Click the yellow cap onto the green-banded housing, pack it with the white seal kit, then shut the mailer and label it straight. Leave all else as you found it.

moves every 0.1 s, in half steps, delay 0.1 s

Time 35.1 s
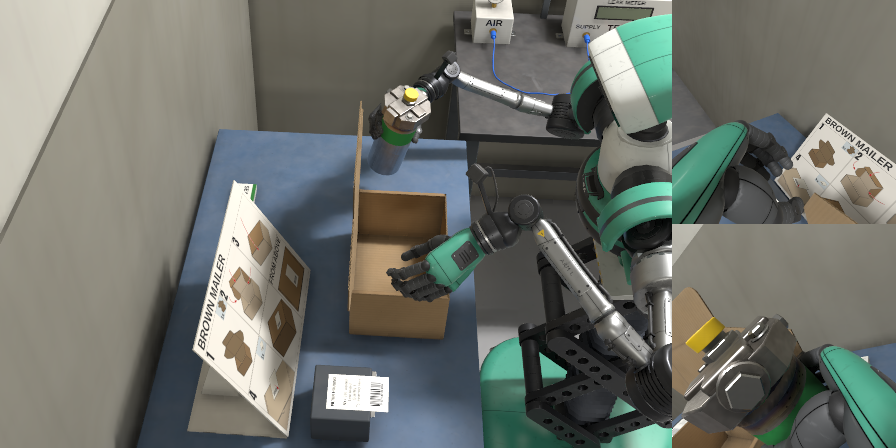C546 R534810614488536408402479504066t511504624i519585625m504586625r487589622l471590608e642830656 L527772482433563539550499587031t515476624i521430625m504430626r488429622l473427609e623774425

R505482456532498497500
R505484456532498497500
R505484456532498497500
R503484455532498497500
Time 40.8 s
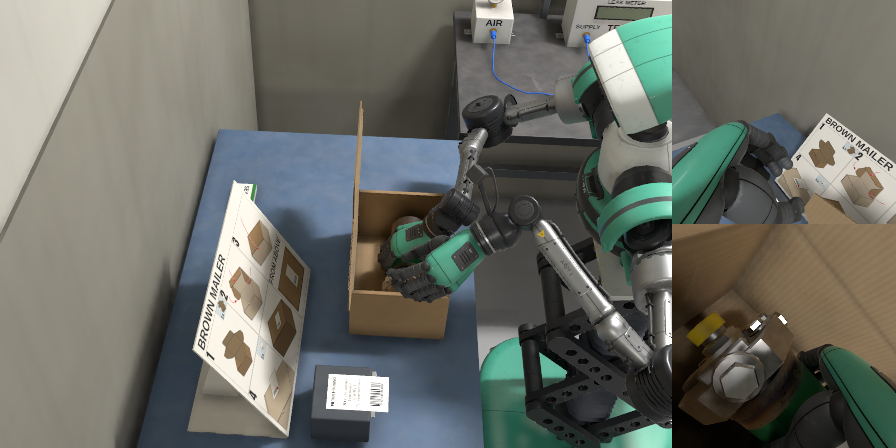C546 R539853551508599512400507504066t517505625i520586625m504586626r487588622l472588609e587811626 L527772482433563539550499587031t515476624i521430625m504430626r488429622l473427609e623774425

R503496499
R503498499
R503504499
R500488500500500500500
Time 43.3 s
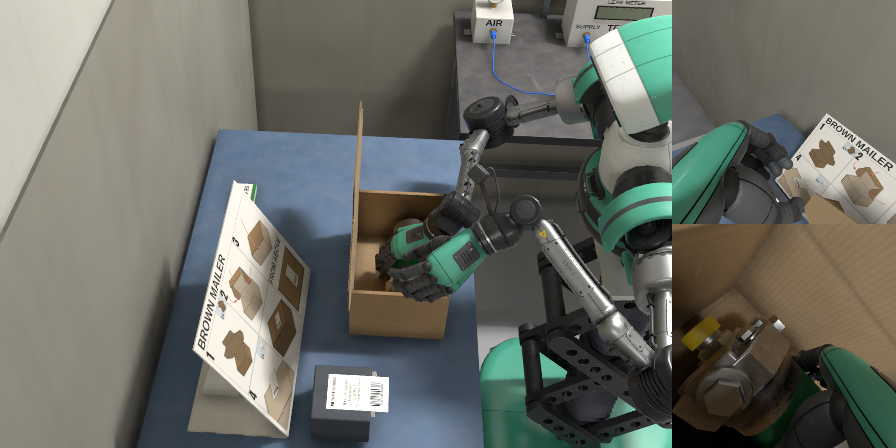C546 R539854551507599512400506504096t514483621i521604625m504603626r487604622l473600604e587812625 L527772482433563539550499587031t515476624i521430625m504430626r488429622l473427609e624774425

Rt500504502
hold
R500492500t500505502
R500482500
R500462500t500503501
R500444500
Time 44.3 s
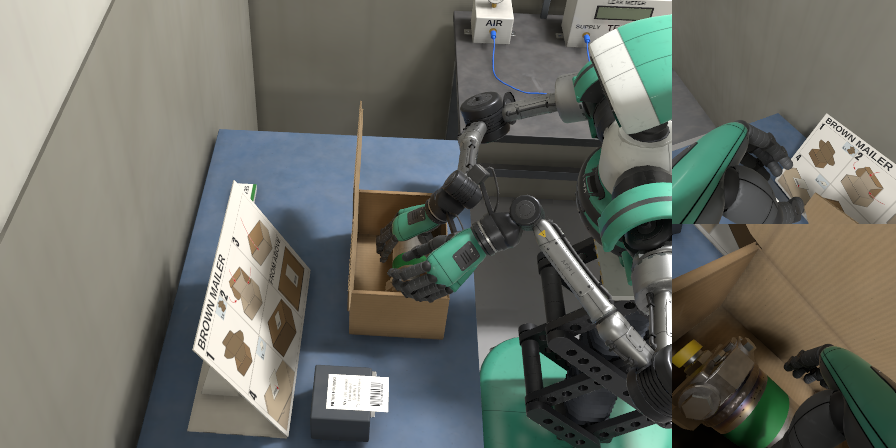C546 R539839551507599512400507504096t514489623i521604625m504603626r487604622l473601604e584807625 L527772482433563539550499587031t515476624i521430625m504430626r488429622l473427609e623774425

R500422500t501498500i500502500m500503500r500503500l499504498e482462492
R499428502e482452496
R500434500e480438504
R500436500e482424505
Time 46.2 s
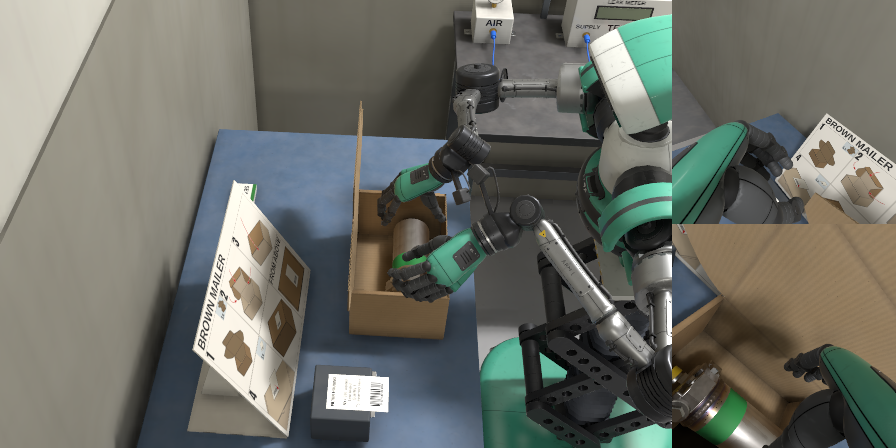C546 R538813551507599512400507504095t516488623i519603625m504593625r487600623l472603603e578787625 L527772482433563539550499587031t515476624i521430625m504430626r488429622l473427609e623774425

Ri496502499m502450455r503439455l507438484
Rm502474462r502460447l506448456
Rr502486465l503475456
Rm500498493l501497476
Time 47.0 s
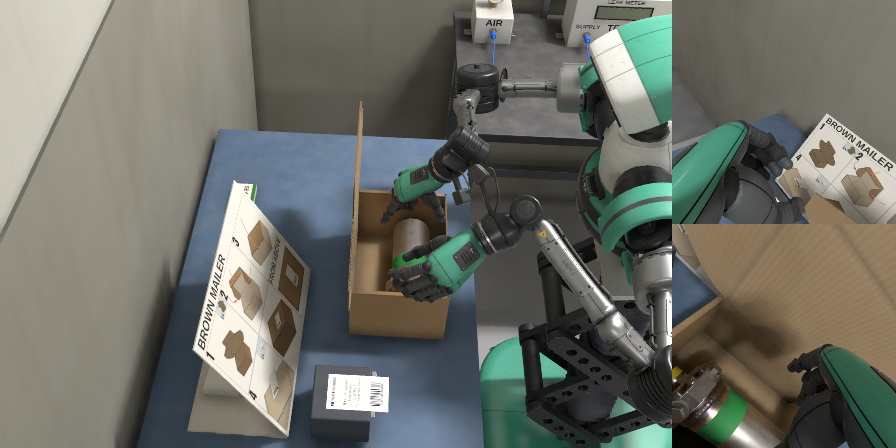C546 R538813551507599512400507504071t515488623i516605624m506544574r490539569l479538563e578787625 L527772482433563539549499587031t515476624i521430625m504430626r488429622l473427609e624774425

Rr500500498 B503482536
Rl500500499 B505476549
Rr500501499l500500499 B507471559
Rr500501499 B508467567
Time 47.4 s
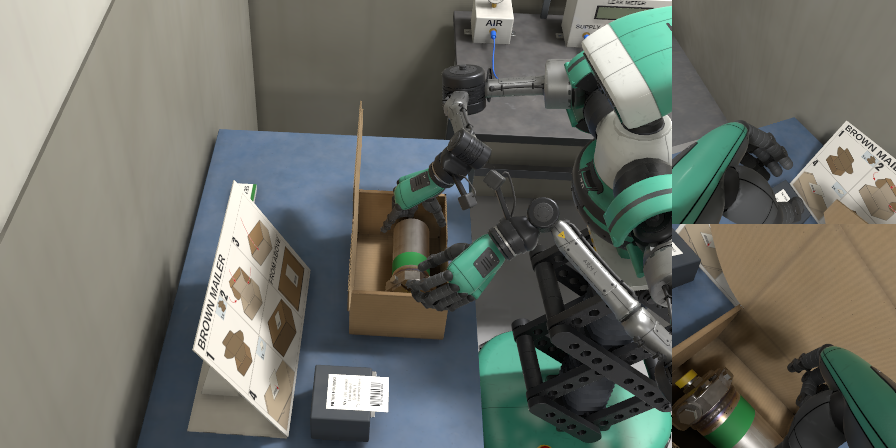C546 R538813545506599513401507492071t515488623i516605624m506544574r490539567l479538561e570787624 L535772475429563531539499592031t515476624i521430625m504430626r488429622l473427609e635774429

Rl500501499 B508464573
B508463575
B508464574
B508466570
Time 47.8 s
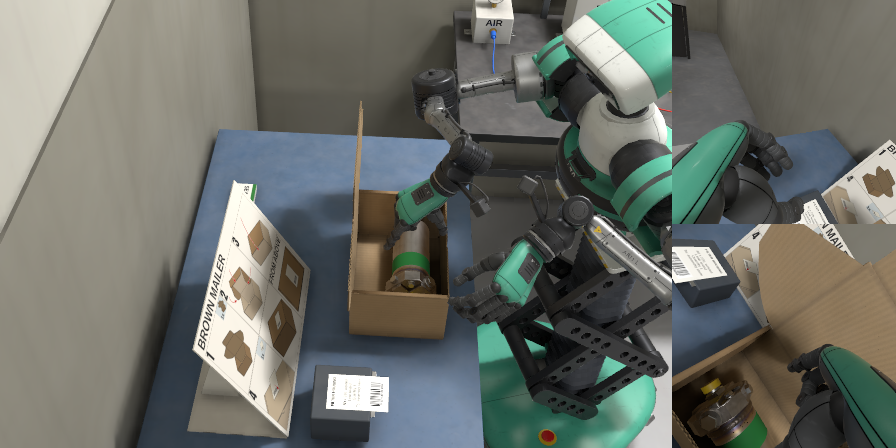C546 R539813535503599514405507468071t515488623i516605624m506544574r490540566l479539560e550787617 L553772466423563513516499599031t515476624i521430625m504430626r488429622l473427609e664774447

B507469562
B506474552
B504480541
B502487527
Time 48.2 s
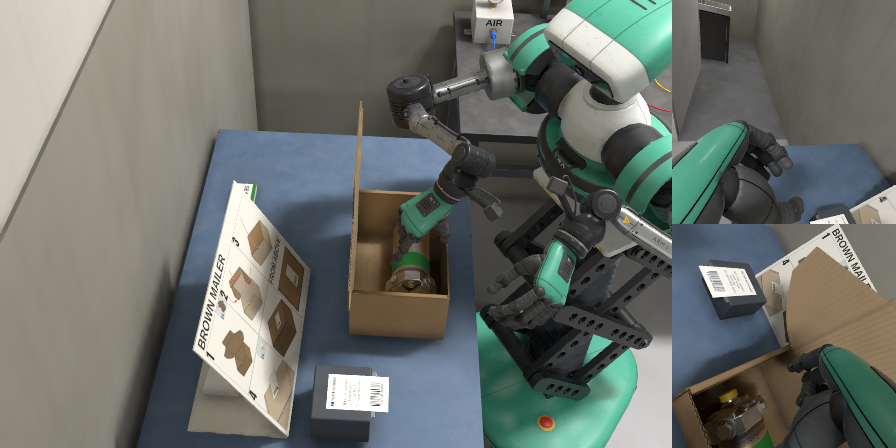C546 R541813528501599514411507455071t515488623i516605624m506544574r490540566l479539560e541787612 L565772463422563501501499600031t515476624i521430625m504430626r488429622l473427609e675774458

B501494512
hold
hold
hold
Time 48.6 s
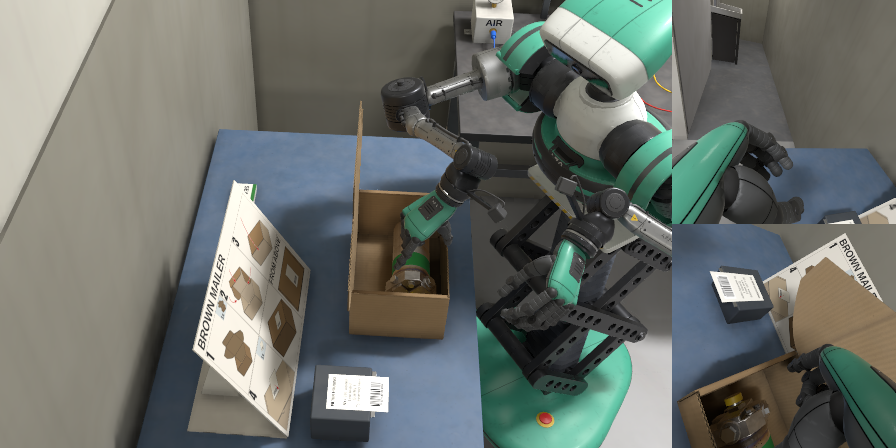C546 R542813527500599514413507452071t515488623i516605624m506544574r490540566l479539560e537787610 L568772462422563499498499600031t515476624i521430625m504430626r488429622l473427609e680774463

hold
hold
hold
hold
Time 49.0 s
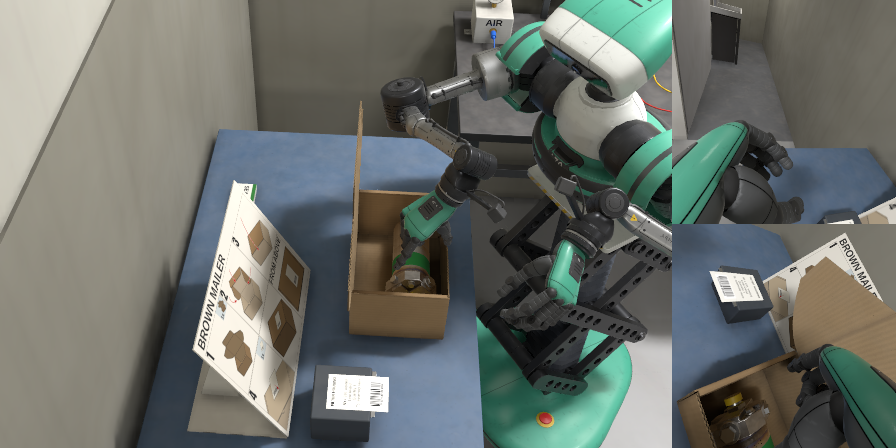C546 R542813527500599514413507452071t515488623i516605624m506544574r490540566l479539560e537787610 L568772462422563499498499600031t515476624i521430625m504430626r488429622l473427609e680774463

hold
hold
hold
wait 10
R498498543489500491500t499510501i499495501e485494561
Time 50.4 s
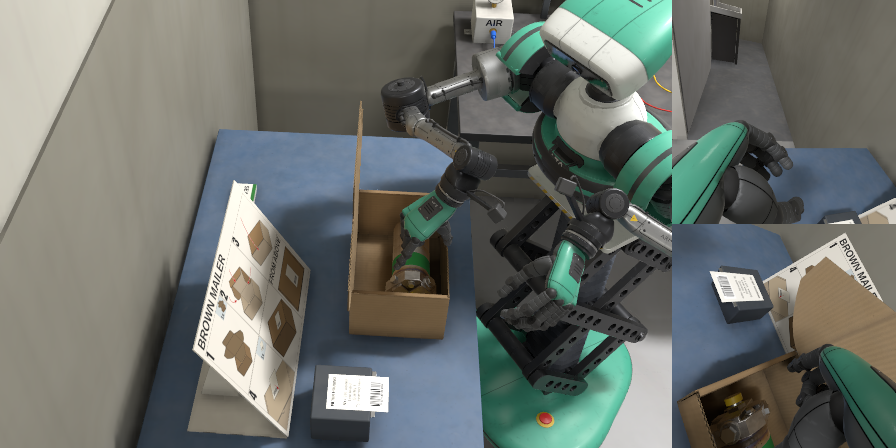C546 R542813527500599514413507452071t515488623i516605624m506544574r490540566l479539560e537787610 L568772462422563499498499600031t515476624i521430625m504430626r488429622l473427609e680774463

R499496583478500481500t499508502i499492502e479504618
R497492598474498475500t500517502i500488503m500500499r500500499l500500499
R498490591478498470500t500503500i500497500m500499500r499500500
R497486582482498468500t500505501i500494501r500500499
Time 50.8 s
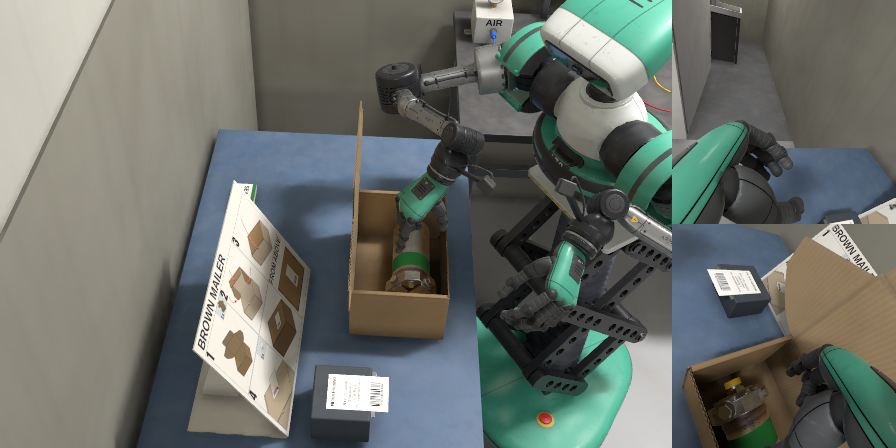C546 R541812539511599501414510450058t515498625i515597626m506544574r490540566l479539560e535789629 L568772462422563499498499600031t515476624i521430625m504430626r488429622l473427609e680774463

R500484577483498466500t501515501i501483501m500500498r500500498l500500498
R500482581488500464500t500497499i500501499m500500501r500500501l500500501
R499478588493502462500t500493499m500500501r500500501
R500472592498506462500
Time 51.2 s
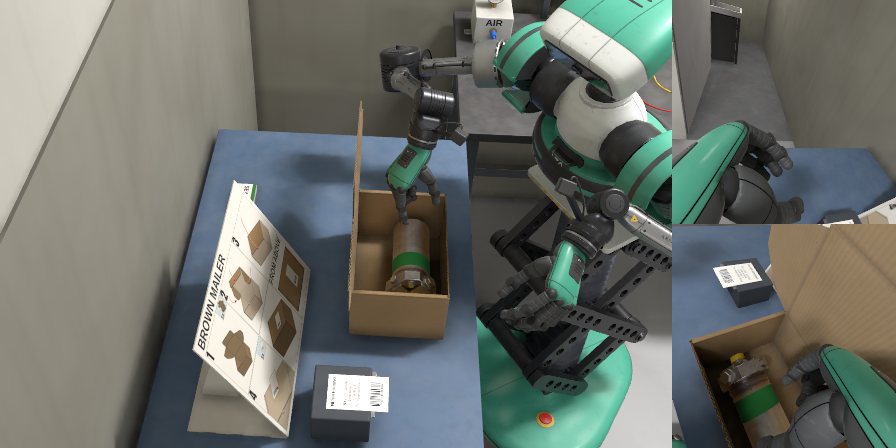C546 R542809556534593490418524448040t516509626i515585627m506543573r490540565l478539558e539792653 L568772462422563499498499600031t515476624i521430625m504430626r488429622l473427609e680774463

R501470595501508463500
R501468599505510465500i500501500
R502470602506514468500
R500472606506516472500
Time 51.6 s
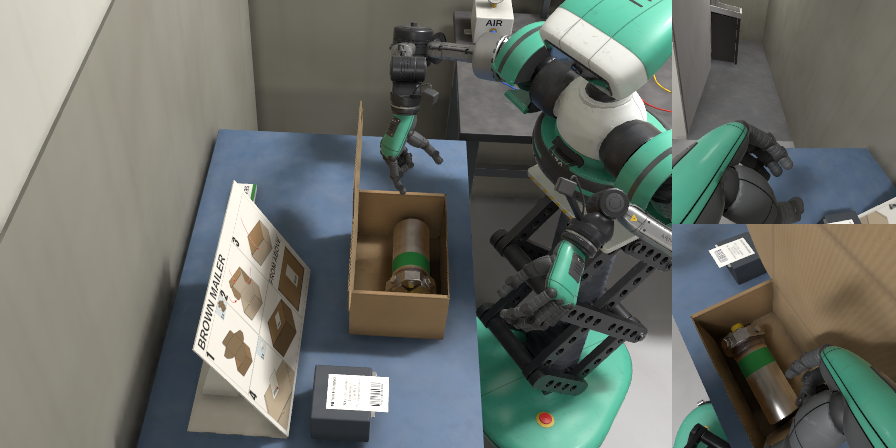C546 R543803576556582487424544453057t515498625i515596625m506543574r490540566l478539560e546789671 L568772462422563499498499600031t515476624i521430625m504430626r488429622l473427609e680774463

R501476608505518476500
R498482609502520481500
R496488606499520484500
R492494604496522489500e629396564
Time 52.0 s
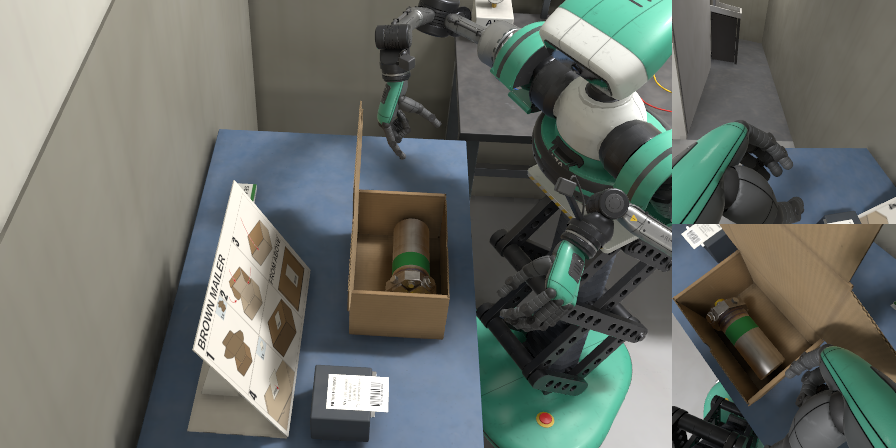C546 R543798598567572480427558464057t515497625i515596625m506543574r490540566l478539560e563777690 L567772462422563499498499600031t515476624i521430625m504430626r488429622l473427609e680774463

R487500600494524495500e628414543
R480508592489526499500
R473516582490526502500
R465522572490524507500
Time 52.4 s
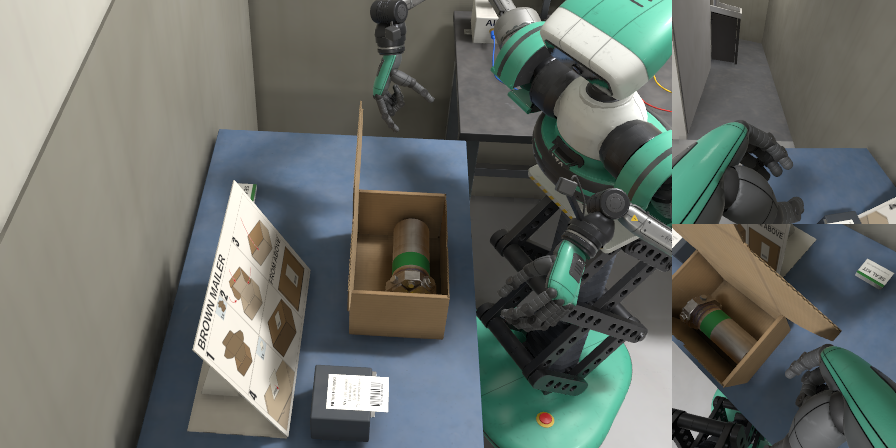C546 R539798621564567462424559475057t515497625i515596625m506543574r490540566l478539560e594756701 L568772462422563499498499600031t515476624i521430625m504430626r488429622l473427609e680774463

R459526560492522512500
R452530548495522515500
R443532538498520519500
R436534526501516522500
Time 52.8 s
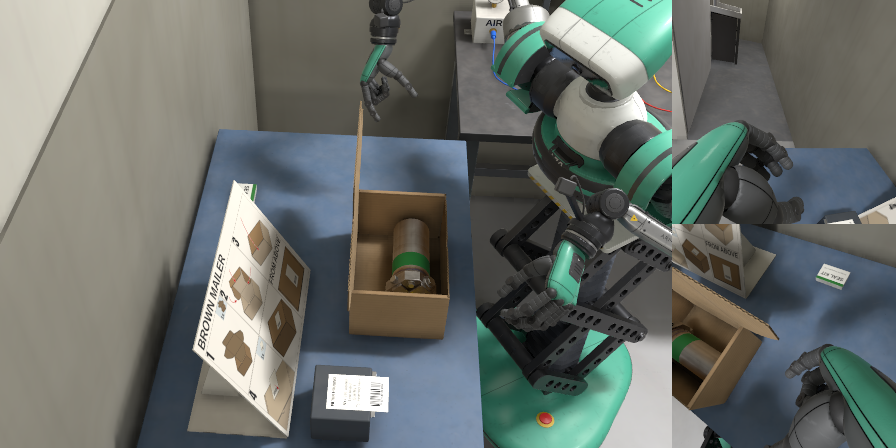C546 R531803631553568450417553483057t515497625i515596625m506543574r490540566l478539560e600754702 L568772462422563499498499600031t515476624i521430625m504430626r488429622l473427609e680774463

R432534515504514524500
R422534506507512523500
R417536499507512523500
R410538494505510522500
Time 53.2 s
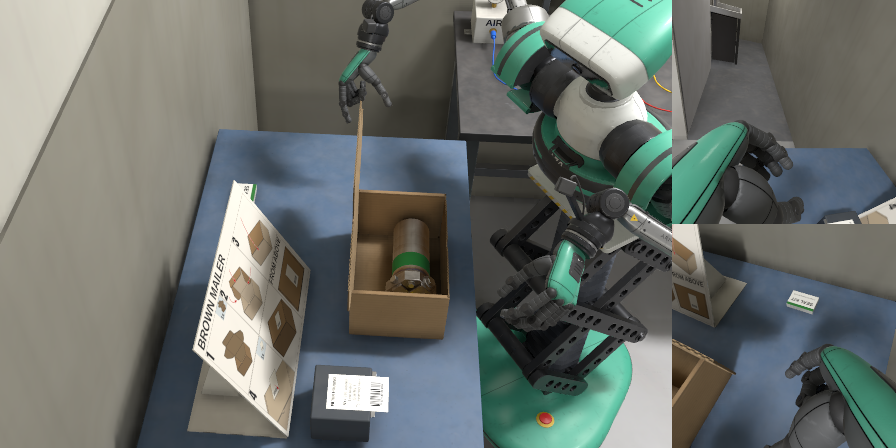C546 R516811635536577447408539493057t515497625i515596625m506543574r490540566l478539560e596756701 L568772462422563499498499600031t515476624i521430625m504430626r488429622l473427609e680774463

R407538492503508523500
R403538495499508522500
R402538497495508520500
R403540500494506519500
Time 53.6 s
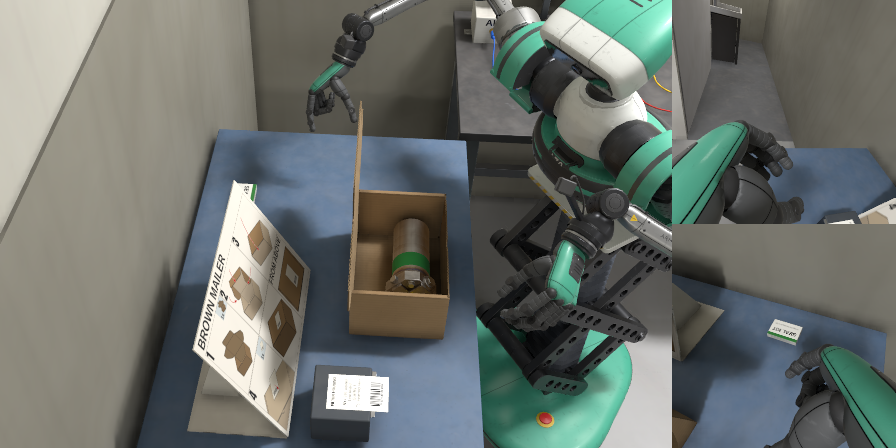C546 R492820635519582446403523500057t515497625i515596625m506543574r490540566l478539560e581764699 L568772462422563499498499600031t515476624i521430625m504430626r488429622l473427609e680774463

R403542502492506518500
R403542502493508516500
R403542502493508516500
R402540499494508517500
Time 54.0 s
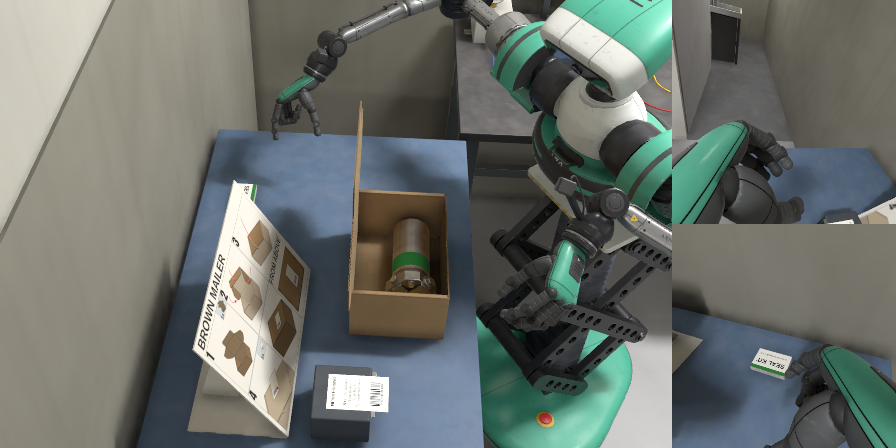C546 R474827635509580441401512502057t515497625i515596625m506543574r490540566l478539560e571772696 L568772462422563499498499600031t515476624i521430625m504430626r488429622l473427609e680774463

R401540496494508517500
R401536496494510513500
R407532497493510510500
R440520497
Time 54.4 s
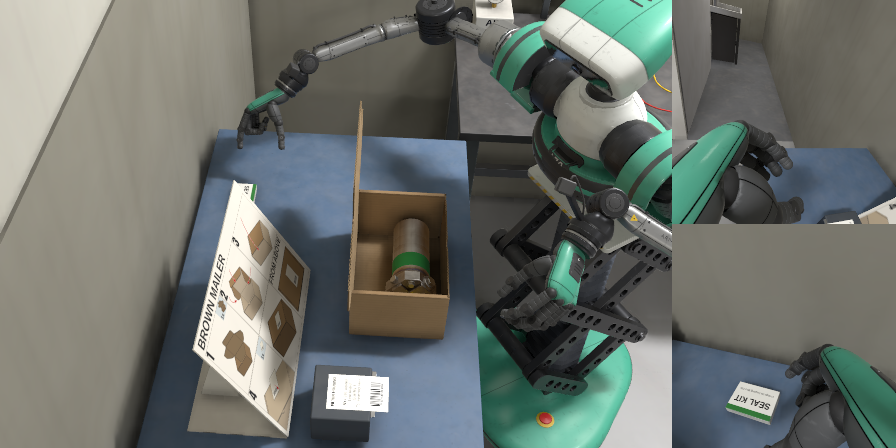C546 R450836635496577437400502508057t515497625i515596625m506543574r490540566l478539560e556788683 L568772462422563499498499600031t515476624i521430625m504430626r488429622l473427609e680774463

R477508496
hold
hold
R501500498
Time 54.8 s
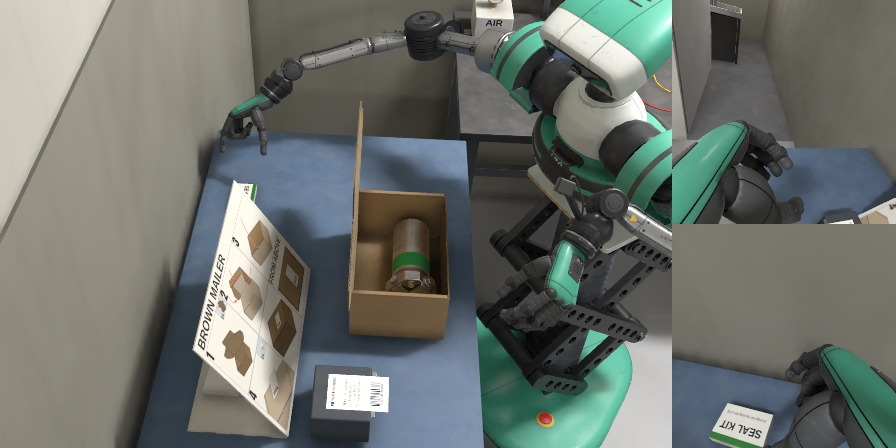C546 R445838635494577436400500510057t515497625i515596625m506543574r490540566l478539560e554790680 L567772462422563499498499600031t515476624i521430625m504430626r488429622l473427609e680774463

hold
R499502497
hold
R501500498
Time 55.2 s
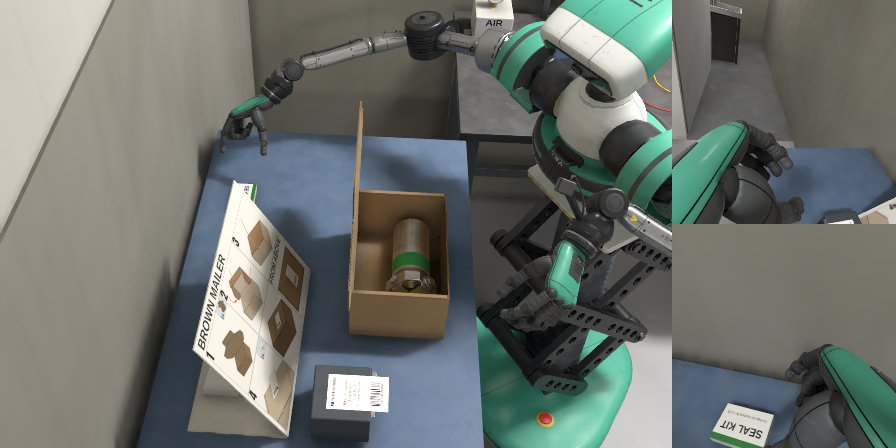C546 R445839634494577436400500510057t515497625i515596625m506543574r490540566l478539560e554790680 L567772462422563499498499600031t515476624i521430625m504430626r488429622l473427609e680774463

hold
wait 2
R498522475500498500500i500498500
R497544453500496500500t500506501i500492501m500500499r500500499l501500499
R496556441500496500500t500501500i500498500m500501500r499500500
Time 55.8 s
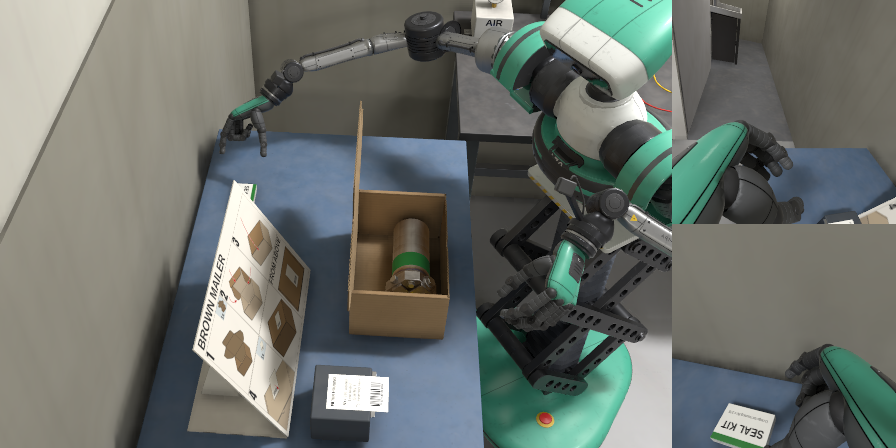C546 R445842631495576436400500509056t515497625i515595625m506543574r490540566l478539560e553793678 L568772462422563499498499600031t515476624i521430625m504430626r488429622l473427609e680774463

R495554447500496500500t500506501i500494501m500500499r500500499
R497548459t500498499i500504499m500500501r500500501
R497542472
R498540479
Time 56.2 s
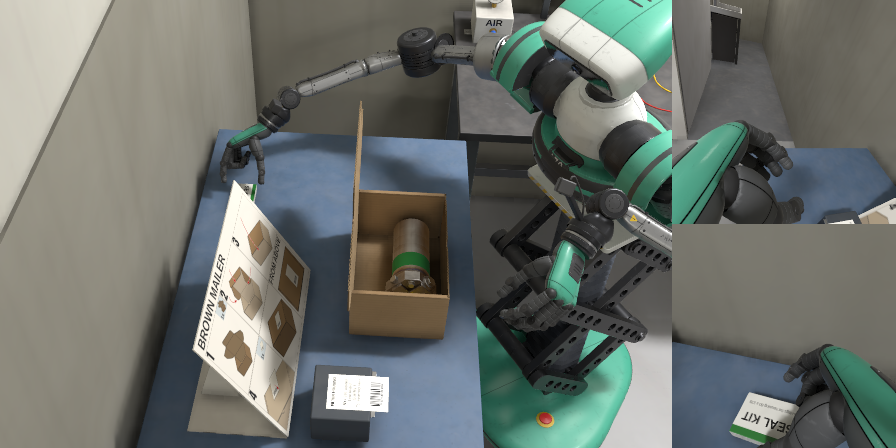C546 R444852621496576436400501506050t515502625i515590626m506543574r490540566l479539559e550797673 L567772462423563499498499600031t515476624i521430625m504430626r488429622l473427609e680774463

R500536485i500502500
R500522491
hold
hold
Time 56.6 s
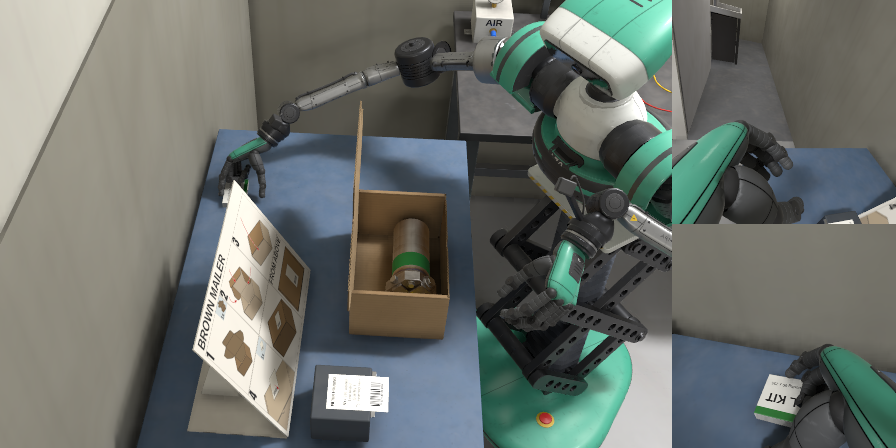C546 R444859618496576436400500506056t515498624i515596625m506543575r490540566l479539559e549801669 L568772462422563499498499600031t515476624i521430625m504430626r488429622l473427609e680774463

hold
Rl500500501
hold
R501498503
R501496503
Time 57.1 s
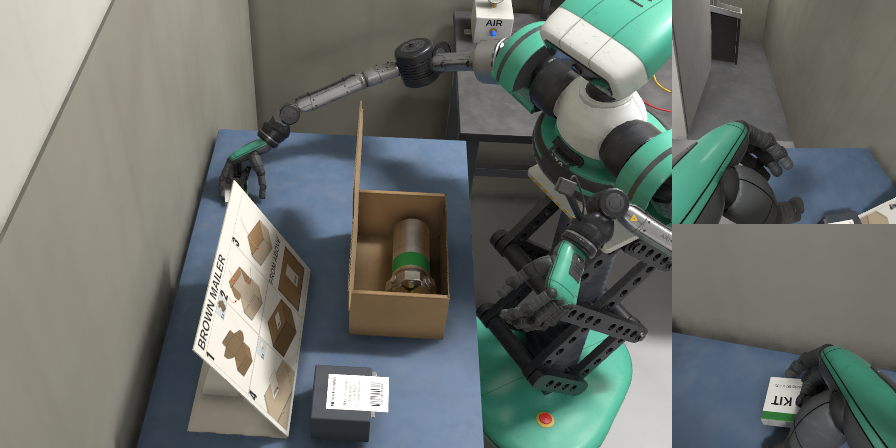C546 R444859618496576436400500506056t515498624i515596625m506543575r490540567l479539560e549801669 L568772462422563499498499600031t515476624i521430625m504430626r488429622l473427609e680774463

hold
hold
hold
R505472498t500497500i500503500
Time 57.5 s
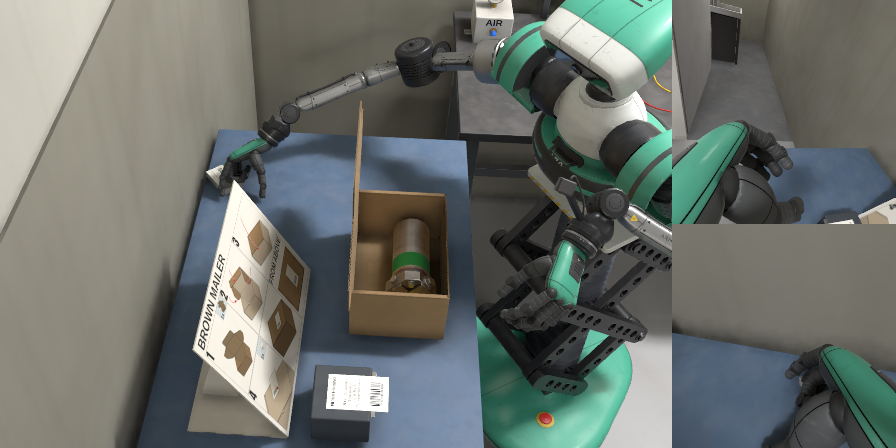C546 R444859618496576436400500506056t515498624i515595625m506543575r490540567l479539560e549801669 L568772462422563499498499600031t515476624i521430625m504430626r488429622l473427609e680774463

R510444498500502500500t500498500i500502500
R510444507500512500500t500493500i500507500
R510464518500524500500t500491499i500508499
R505478527499532502500
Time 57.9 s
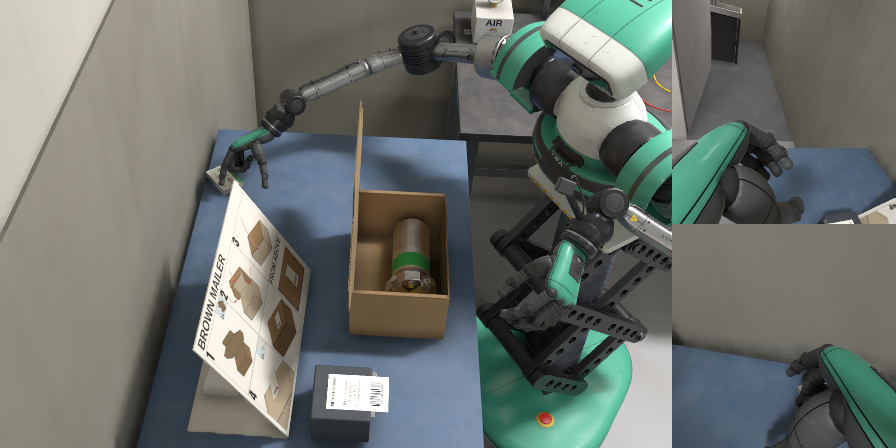C546 R445850619492577436401500513064t515493624i515601625m506543575r490540567l479539560e551796674 L568772462422563499498499600031t515476624i521430625m504430626r488429622l473427609e680774463

R502486529497536501500
R502490529496538500500
R501488531497538501500
R498488532497538501500
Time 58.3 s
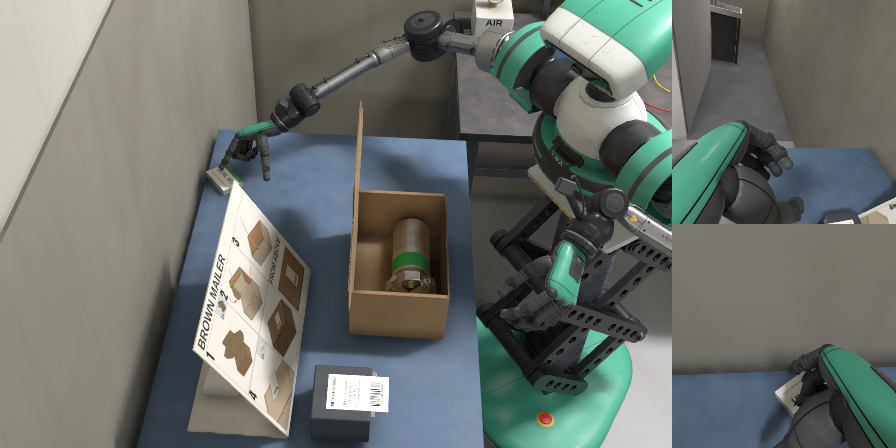C546 R445847626475576440408499538071t515488623i515604624m506543575r490540567l479539560e554790681 L568772462422563499498499600031t515476624i521430625m504430626r488429622l473427609e680774463

R498488532497538501500
R498488532497538501500e504494506
R498488532499540502500
R497488530499540502500
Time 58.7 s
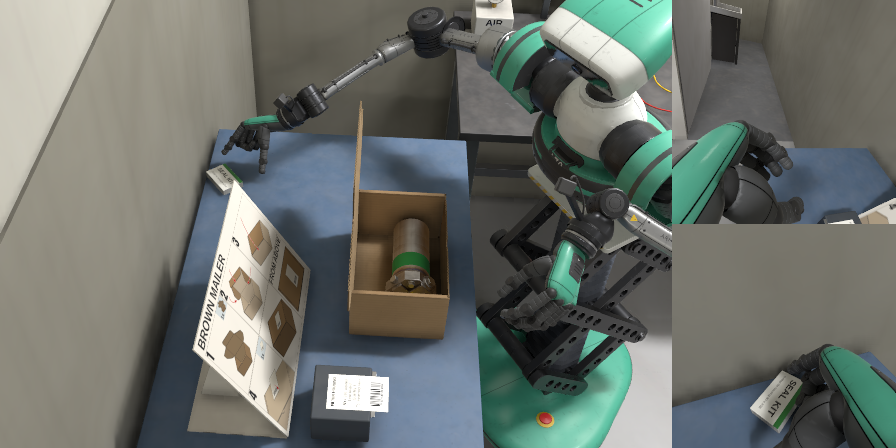C546 R444844633458574448422499562071t515488623i515604624m506543575r490540567l479539560e557789683 L568772462422563499498499600031t515476624i521430625m504430626r488429622l473427609e680774463

R497488530497538501500
R499490530497538501500
R500490529497536501500
R499494517500522500500
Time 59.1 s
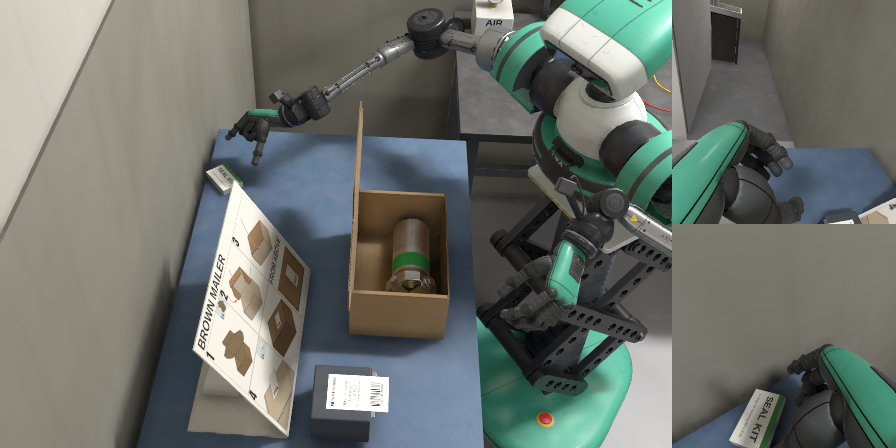C546 R443841640444573461443500582071t515488623i515604624m506543575r490540567l479539560e556790683 L568772462422563499498499600031t515476624i521430625m504430626r488429622l473427609e680774463

hold
R500500500
hold
hold
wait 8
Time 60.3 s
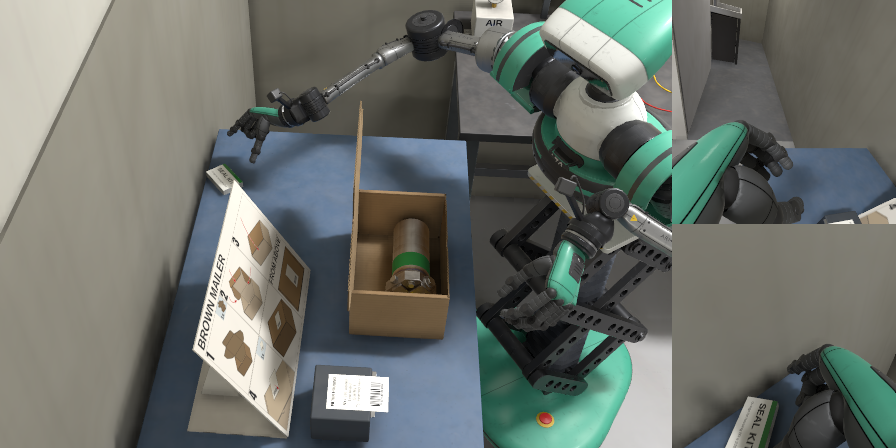C546 R443841642441573465448499585071t515488623i515604624m506543575r490540567l479539560e555791682 L568772462422563499498499600031t515476624i521430625m504430626r488429622l473427609e680774463

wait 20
R484520493500496500500
R467542485498490499500
R464550482498490499500
R470546484500492500500
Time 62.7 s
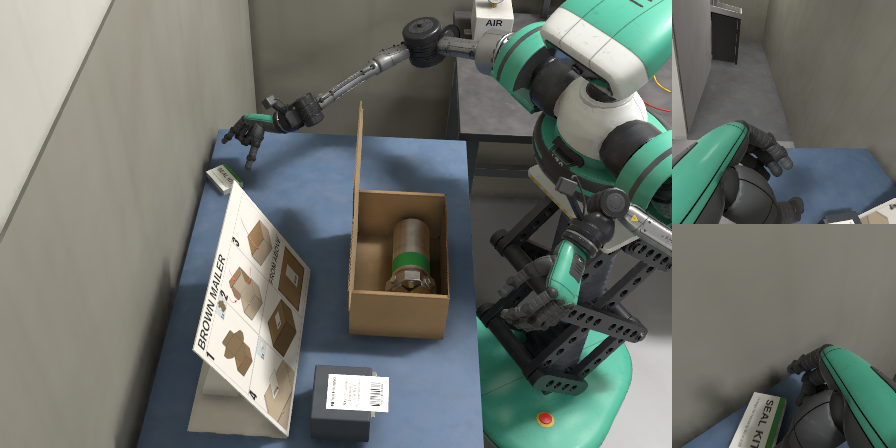C546 R438848639444573461443500582071t515488623i515604624m506543575r490540567l479539560e553795677 L568772462422563499498499600031t515476624i521430625m504430626r488429622l473427609e680774463

R477540487
R484534491
R489532491
R491530491e489510480
